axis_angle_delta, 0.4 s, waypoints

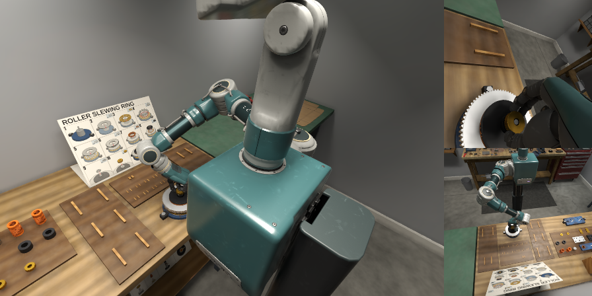R 416 -135 92, 0 0 -100, -64 -77 1, 28, tips 15 26 125, 24 68 126, 6 70 126, -10 40 66, -22 39 60. Base. Camera -78 294 757, 49 -66 -57, -75 -65 11

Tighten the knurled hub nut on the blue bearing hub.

position: 0.0 0.1 -0.1; rotation: 0.00 0.02 -1.00 10.5; gripper: 1.0; thumb: 0.4 3.5 -1.6; index: -0.2 -1.9 -0.7; middle: -0.1 -2.2 -0.9; ring: 0.0 0.0 -0.5; little: 0.2 0.0 -0.4
base: 0.0 0.0 0.0
